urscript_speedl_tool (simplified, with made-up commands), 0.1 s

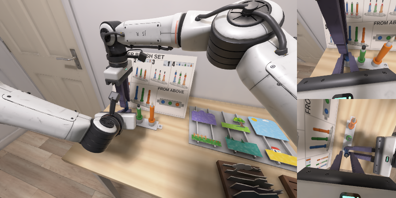R -103 304 371, 0 100 0, -24 0 -97, 32. L -102 359 363, 4 55 84, 100 0 -5, 18. Base. Head -12 38. Camera 1270, 0 62 79, 100 0 0

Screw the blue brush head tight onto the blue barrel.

right: speedl(in_tool([0.000, 0.000, 0.000, 0.00, 0.00, 0.00]), a=5)
right: rq_move(190)
left: speedl(in_tool([0.000, 0.000, 0.000, 0.00, 0.00, 0.00]), a=5)
left: rq_move(184)
set_base([0.000, 0.000, 0.00])
set_head([0.00, 0.00])
